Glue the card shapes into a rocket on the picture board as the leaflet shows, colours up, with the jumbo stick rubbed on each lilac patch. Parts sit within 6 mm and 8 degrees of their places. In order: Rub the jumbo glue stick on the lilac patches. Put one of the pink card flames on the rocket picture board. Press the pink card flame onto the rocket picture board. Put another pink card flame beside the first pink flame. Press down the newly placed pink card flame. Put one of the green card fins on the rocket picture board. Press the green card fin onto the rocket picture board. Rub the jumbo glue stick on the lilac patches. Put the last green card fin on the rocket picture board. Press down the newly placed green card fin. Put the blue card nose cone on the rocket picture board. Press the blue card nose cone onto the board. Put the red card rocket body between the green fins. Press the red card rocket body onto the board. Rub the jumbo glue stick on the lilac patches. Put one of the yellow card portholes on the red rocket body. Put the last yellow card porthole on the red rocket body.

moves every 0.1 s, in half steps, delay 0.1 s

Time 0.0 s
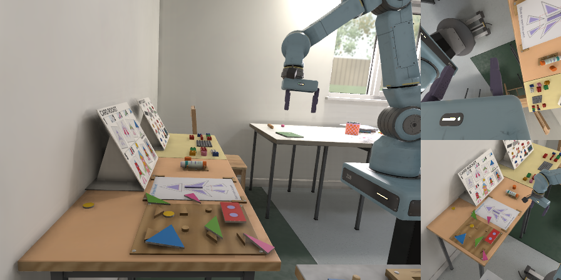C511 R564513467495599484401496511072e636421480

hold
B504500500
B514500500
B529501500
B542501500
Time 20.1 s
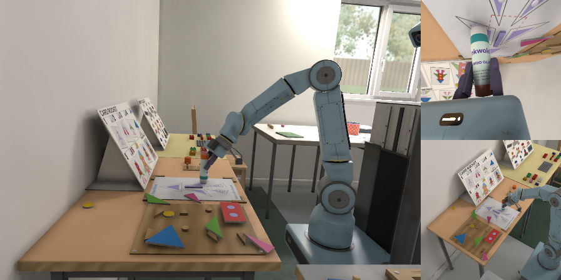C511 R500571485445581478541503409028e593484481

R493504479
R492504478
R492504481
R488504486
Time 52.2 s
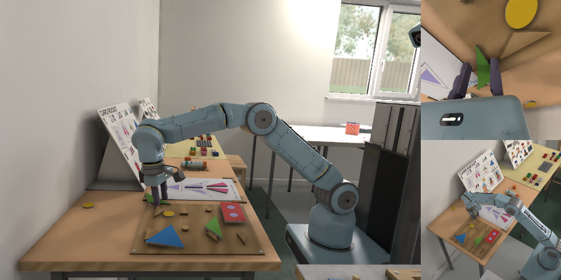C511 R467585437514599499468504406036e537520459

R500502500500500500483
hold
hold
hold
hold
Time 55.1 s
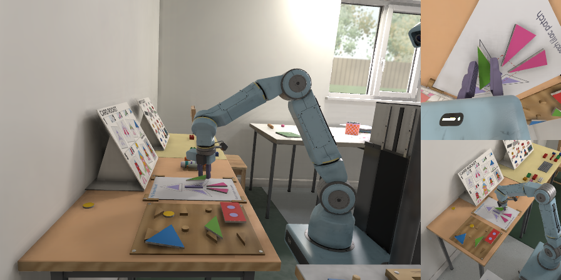C511 R503580489509599514584500446023e570493485

hold
R502506501499502502500
R502512501497502503500
R500514503
R499514502499502504500
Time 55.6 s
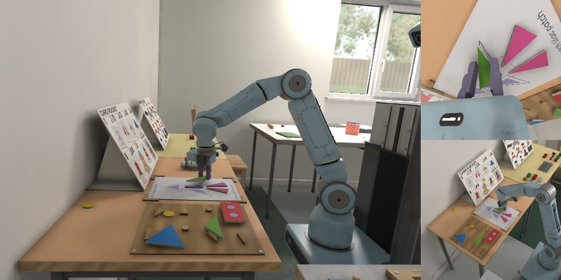C511 R503582489508599513584501446023e571493485

R500514500
R500512500
R500508500
R500504500
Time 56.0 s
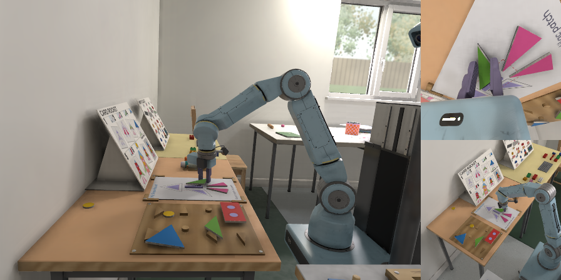C511 R503585489506599513583502445023e570493486

R500502500
hold
hold
R500500500500500500510
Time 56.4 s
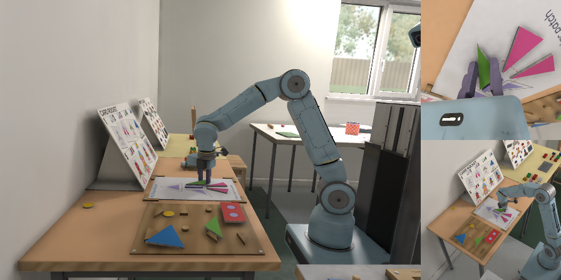C511 R503585489506599513583502445023e570493486

R500500500500500500508
hold
hold
R500498500
R502492501
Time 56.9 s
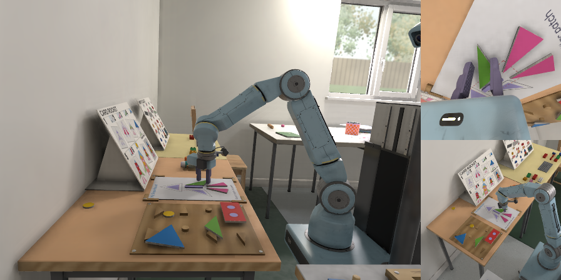C511 R503585489506599513583502445031e570493486

R498488499
R476490498502500501500
R456494498502500504500
R464502500
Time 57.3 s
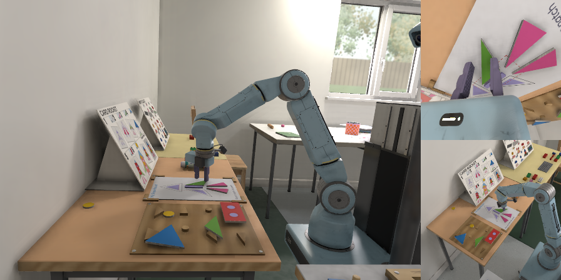C511 R499583489505599514583503445031e569493485

R483506499502500501500
R494510501
R498512499
hold
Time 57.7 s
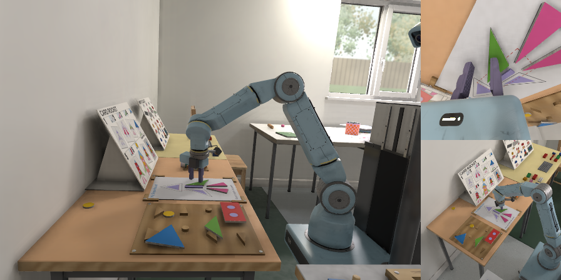C511 R496584489505599514583504445031e565496486

hold
R501492498500500500516
R500478500
R499464507499506504500
R500460516499516507500
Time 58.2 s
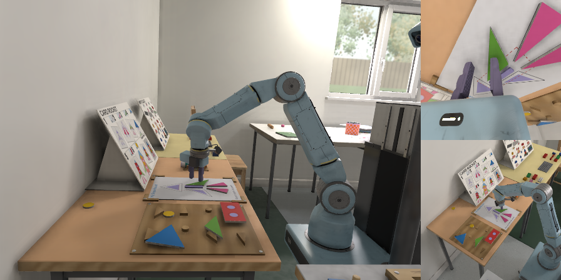C511 R496582489504599514583504445031e566495485

R500464528499536517500
R498472534496558527500
R499478540492576535500
R497482542488584537500
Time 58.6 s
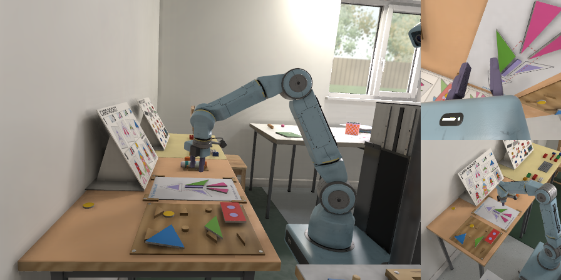C511 R496575494496599513565513425043e572492485

R496486540483584537500
R496490540478586537500
R498490537474586533500
R498490537469584532500
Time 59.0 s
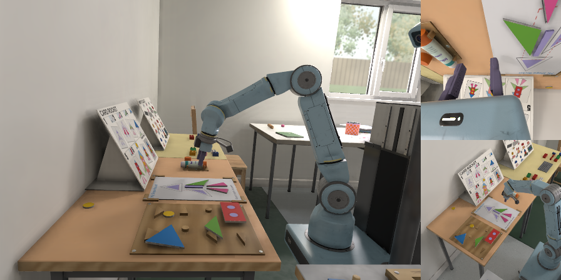C511 R495572503476596510504511401047e580489485

R497492536467582532500
R497494539462582531500
R498496537457580527500
R498496537456578526500
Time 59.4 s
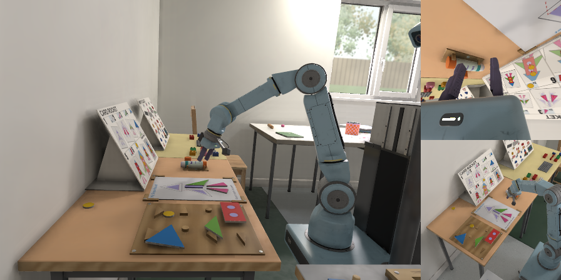C511 R494570511459591507445481419047e585487486

R498496537452578525500
R498496537449576526500
R498496537444572525500
R498496537443572523500
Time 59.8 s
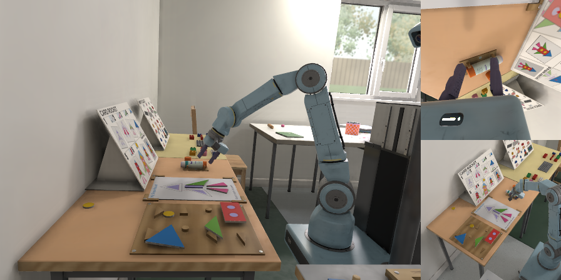C511 R494569519445583503419448474047e587487488

R500500538440568521500
R500500536437566521500e503504531
R500500538434566519500e502504532
R500500538431564516500
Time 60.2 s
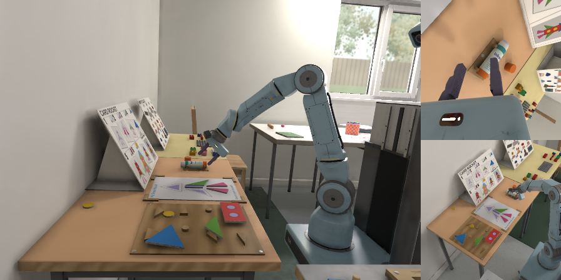C511 R493569527433574500433439541047e588487493

R499502540429560515500
R500504541430556513500
R500506538436550510500
R501508534444540509500
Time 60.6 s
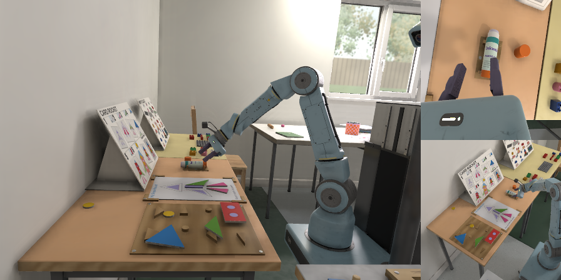C511 R493569536424565496470470591047e586489499

R500514528462526506500
R501516524479516504500
R498510512492506501500
R501504506
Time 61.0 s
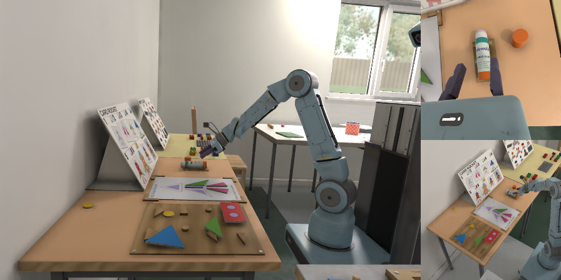C511 R493572542420560494492499600047e584491504

R500500500
hold
hold
R489514494
R479528491
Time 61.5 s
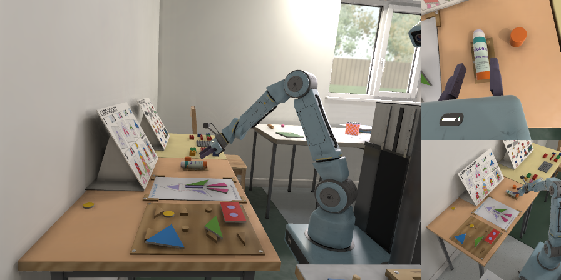C511 R493572543420560494492500600047e583491505

R475534490
R479530491
R487528494
R497526497
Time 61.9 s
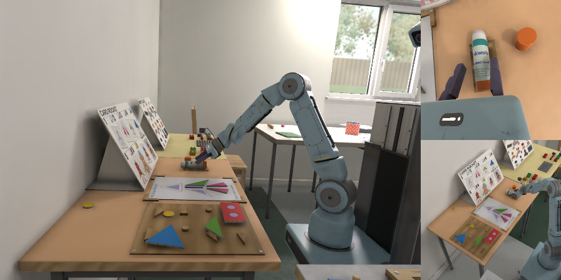C511 R489578541420560494492500600047e578494507

R501520496
R501516493
hold
hold
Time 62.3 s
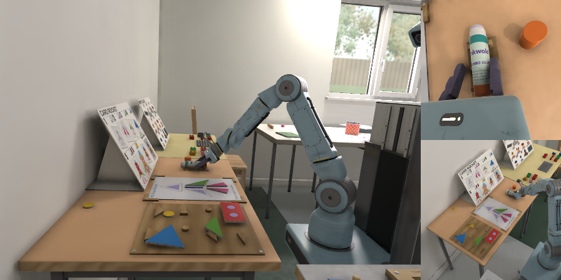C511 R488583540420560494492500600047e576496509

hold
R500500500
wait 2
R500500500500502500460
R500500500500502500460
R500500500500500500460
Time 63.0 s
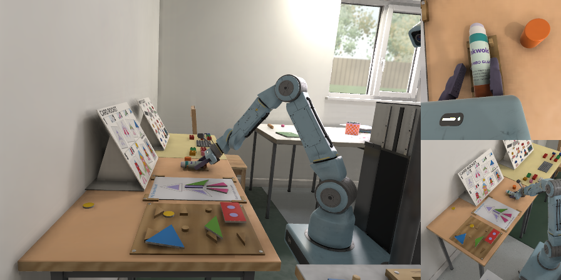C511 R488583540420560494493500600045e576496509

R500500500500500500465
hold
hold
R500498500
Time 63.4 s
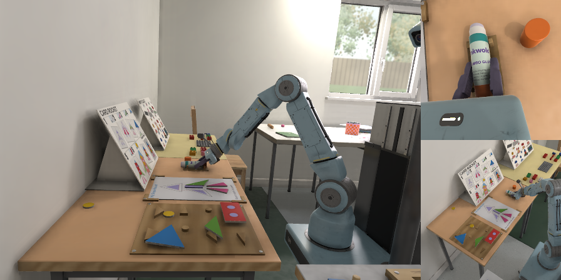C511 R488583540420560495493500600029e576496509

R501494498500498500500
R501486498
R500476500
R502464491504496501500
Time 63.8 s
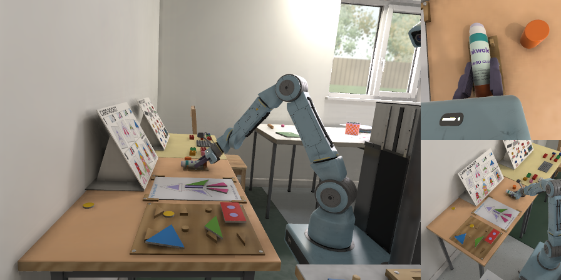C511 R488582540420560494492500600028e577495508

R504450475511490499500
R508446452530474498500
R511454432552454499500
R511466422568438498500
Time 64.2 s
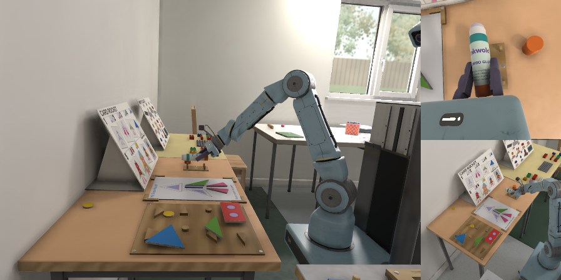C511 R489572534421561493483489598028e582491502

R511474422572432499500
R512484428570432499500
R511486429568430501500
R511490429568428501500
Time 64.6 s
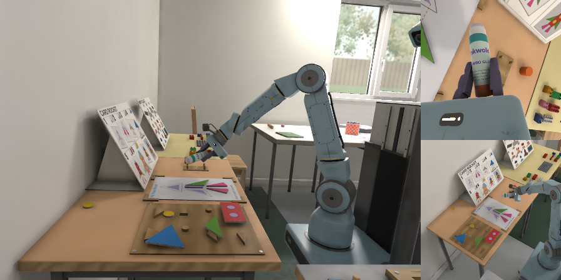C511 R492567518426566489443445561028e589486492

R511490429567428503500
R511492432564428503500
R512494430563426504500
R512496430563424504500
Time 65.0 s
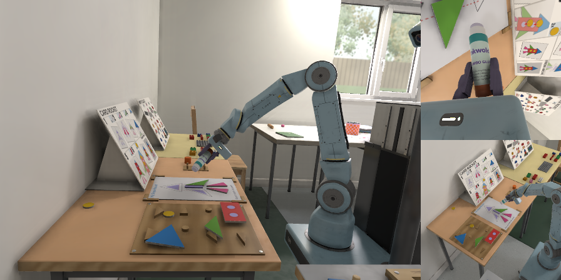C511 R494565502431571485429430491028e594484487

R512496430562422506500
R511498429558422508500
R512500428557420509500
R512502428557420509500
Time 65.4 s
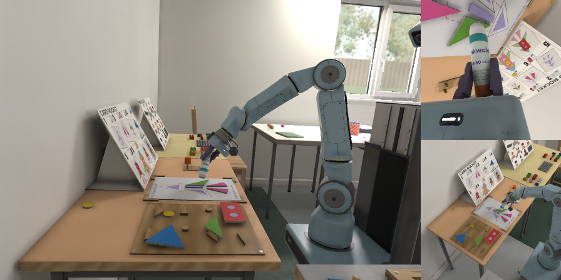C511 R497564487437576481458447426028e598483482

R513502426555418511500
R512504428550424512500
R511508432542432511500
R511510442532448508500
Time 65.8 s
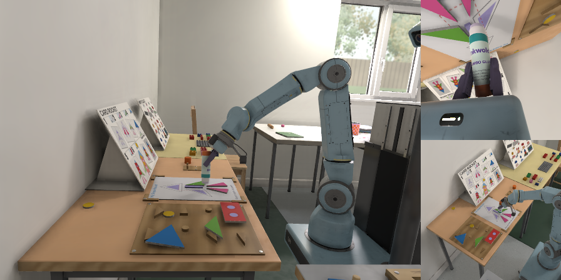C511 R500565470444579477521487403028e599483479

R507514457519470505500
R504512473507486503500
R502508488
hold
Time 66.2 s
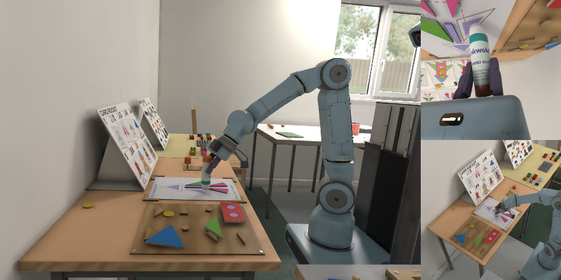C511 R502567462446581476541500409028e598483478

R500500500501500498500
hold
R500500500500500500500
hold
